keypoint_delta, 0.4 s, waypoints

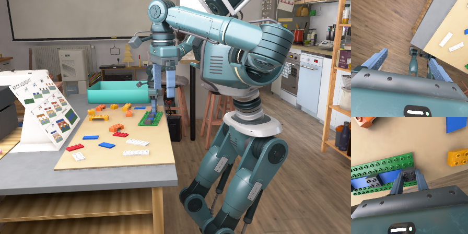R -121 455 1661, -1 100 -1, 9 1 100, 31. L -37 184 895, -1 100 0, -34 -1 94, 110. Base. Camera 487, 0 29 96, 100 2 0

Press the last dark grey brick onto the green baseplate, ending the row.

R499520499504501531499500472 L500500500 B500500500
